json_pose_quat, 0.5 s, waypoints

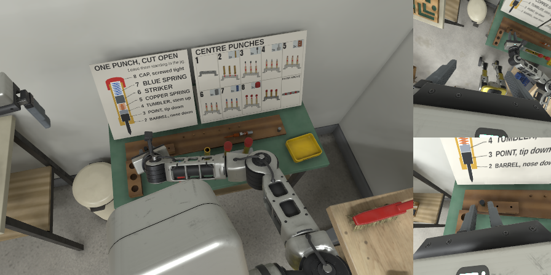R 577 53 98, 70 11 -71, 15 -99 0, 26. L 472 254 540, 0 0 -100, 0 -100 0, 110. Base. Camera 102 -10 1024, 44 -14 -89, -31 -95 0
{"right": {"position": [0.577, 0.053, 0.098], "rotation": [0.031, -0.922, -0.070, -0.381], "gripper": 0.026}, "left": {"position": [0.472, 0.254, 0.540], "rotation": [0.000, -1.000, 0.000, 0.000], "gripper": 0.110}, "base": [0.000, 0.000, 0.000]}

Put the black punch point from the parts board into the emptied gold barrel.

{"right": {"position": [0.601, 0.057, 0.073], "rotation": [0.031, -0.921, -0.069, -0.382]}}
